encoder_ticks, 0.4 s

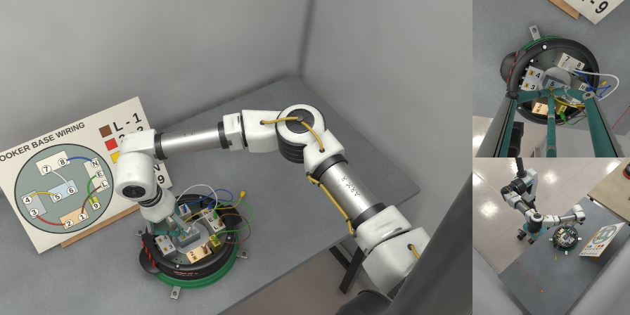R joints 98 8 -105 73 -86 93 -22, 538 19 109, -2 -27 -96, -7 -96 27, 4, tips 0 -8 200, 7 4 199, -7 4 199. Torso joints 360. Base. Camera -43 218 1127, 54 -34 -77, -52 -85 1
3162,2143,857,2881,1065,3107,1796,4,0,-8,200,7,4,199,-7,4,199,360,0,0,2048

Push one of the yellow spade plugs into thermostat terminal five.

3154,2144,853,2880,1061,3100,1797,0,0,-8,200,2,4,198,-4,-1,199,359,0,0,2048
